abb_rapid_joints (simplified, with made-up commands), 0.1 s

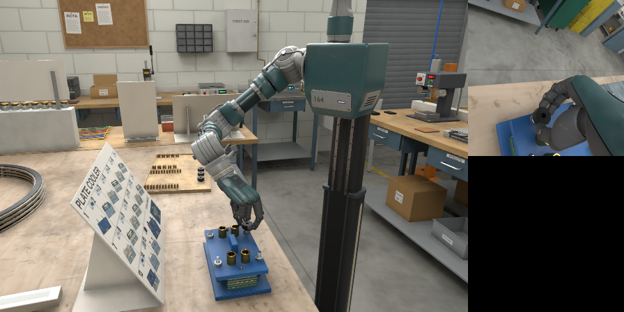R joints 43 32 -56 94 83 -74 -59, 465 -5 90, 2 2 -100, -23 97 2, 20, tips 14 33 123, 23 70 125, 6 66 124, -10 40 62, -21 39 56. Torso joints 874. Base. Camera 1042 529 545, -67 -67 -32, -71 71 0
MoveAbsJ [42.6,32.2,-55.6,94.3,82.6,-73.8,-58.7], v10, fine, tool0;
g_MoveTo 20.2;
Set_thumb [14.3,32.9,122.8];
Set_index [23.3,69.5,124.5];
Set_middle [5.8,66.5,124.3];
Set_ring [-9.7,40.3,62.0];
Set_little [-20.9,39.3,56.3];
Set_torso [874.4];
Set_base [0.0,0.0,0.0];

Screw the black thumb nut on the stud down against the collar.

MoveAbsJ [36.1,36.3,-53.1,104.8,66.5,-63.0,-28.3], v500, fine, tool0;
g_MoveTo 5.2;
Set_thumb [17.3,47.9,117.8];
Set_index [22.3,60.5,122.5];
Set_middle [5.8,58.5,121.3];
Set_ring [-9.7,40.2,59.0];
Set_little [-20.9,39.3,54.3];
Set_base [-0.1,-0.1,0.0];
